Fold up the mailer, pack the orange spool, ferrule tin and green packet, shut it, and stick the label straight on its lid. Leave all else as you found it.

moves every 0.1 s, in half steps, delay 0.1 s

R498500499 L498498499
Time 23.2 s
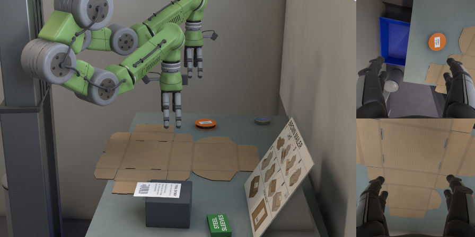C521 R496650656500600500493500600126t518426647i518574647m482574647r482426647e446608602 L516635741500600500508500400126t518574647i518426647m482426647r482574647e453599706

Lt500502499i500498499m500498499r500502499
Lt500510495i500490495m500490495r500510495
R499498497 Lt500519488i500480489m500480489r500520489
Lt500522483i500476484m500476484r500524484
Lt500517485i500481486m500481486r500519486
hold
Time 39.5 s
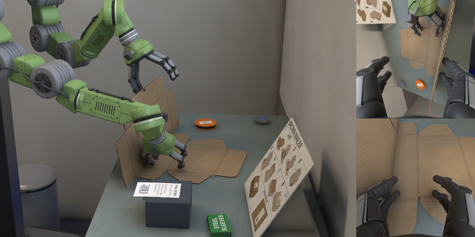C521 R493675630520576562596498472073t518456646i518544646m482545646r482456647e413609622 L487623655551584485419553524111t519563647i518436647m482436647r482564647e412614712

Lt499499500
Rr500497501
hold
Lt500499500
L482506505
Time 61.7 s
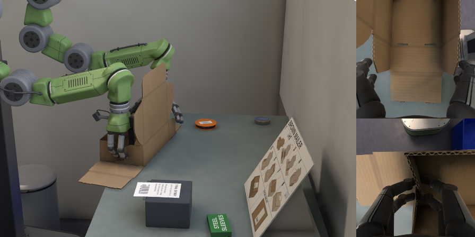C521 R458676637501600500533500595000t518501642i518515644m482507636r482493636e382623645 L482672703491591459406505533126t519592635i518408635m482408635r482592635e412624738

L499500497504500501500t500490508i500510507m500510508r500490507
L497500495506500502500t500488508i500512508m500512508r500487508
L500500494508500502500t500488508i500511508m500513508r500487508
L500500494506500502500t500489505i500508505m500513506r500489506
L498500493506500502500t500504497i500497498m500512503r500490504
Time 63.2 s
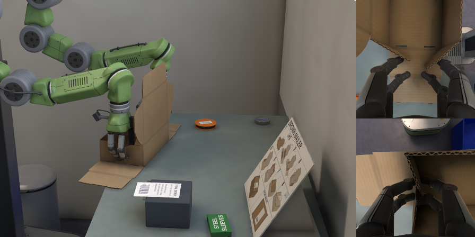C521 R458676637501600500533500595000t518501642i518515644m482507636r482493636e382623645 L481672701489593466406502533056t518545651i518473650m482486645r482515646e413623736

L498500493504500499500t500473489i500522488m500513494r500486493
L499500491t500487497i500507499m500506499r500493498
L497500491503500499500t500501503i500492507m500498503r500501502
L497500491503500499500t500506504i500486508m500503503r500498503
L497500491504500499500t500512504i500480508m500485505r500514505
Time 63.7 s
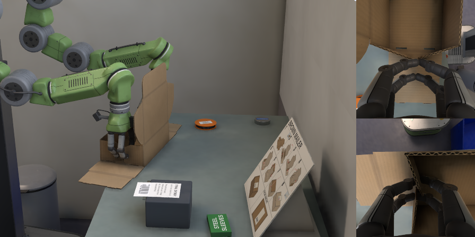C521 R458676637501600500533500595000t518501642i518515644m482507636r482493636e382623645 L481672699491594468406502533000t518511642i518499637m482494640r482507640e412622736

L497500491504498499500m500485504r500514504
L497498489505500497500t500508502i500489503m500486503r500513503
L496498488505500497500m500493501r500507501
L496498488505500497500t501504501i500496501m500495501r500504501
L496498488504500499500i500496501r500504501
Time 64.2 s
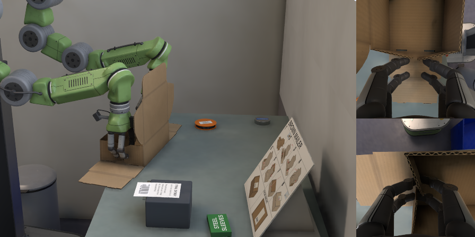C521 R458676637501600500533500595000t518502642i518516644m482507636r482493636e382623645 L480671697492596472406502533027t518522646i518479645m482479645r482521646e412622735

L494496485504500499500i500496501m500497501
L494496485504500499500t500503501i500496501r500503500
L496496488505500497500m500498500
L496494486505500497500t500503501i500496501
L494494485504500499500r500501500
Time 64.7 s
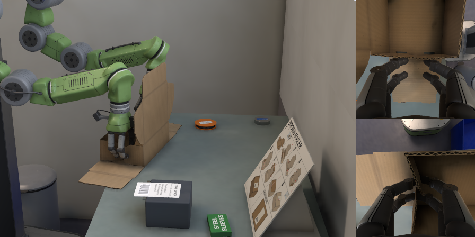C521 R458676637501600500533500594000t518502642i518516644m482507636r482493636e382623645 L479670696494597477406502533031t518524646i518477646m482475646r482526646e411622733

L494494485504498499500t501503500m500499500
L496496486
L497496489500500500500i500497500
Lm500499500
Lr500501500
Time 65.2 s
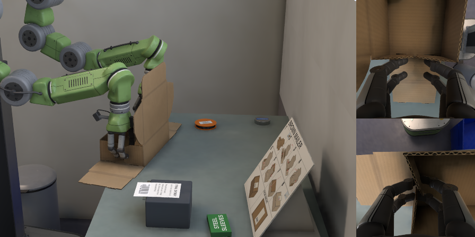C521 R458676637501600500533500595000t518502642i518516644m482507636r482493636e382623645 L479669694495598480406502533032t518525646i518476646m482474646r482526646e411621732

hold
L496498486500500500500t500505501i500495501m500498500r500502500
L491498470505500497500t500514502i500486502m500489501r500511501
L488498460507500498500t501525502i500475502m500478501r500522501
Re502502501 L488498467505500497500t501526500i500473500m500476500r500524500e500506487
L491500476503500499500t501521498i500477498r500517499
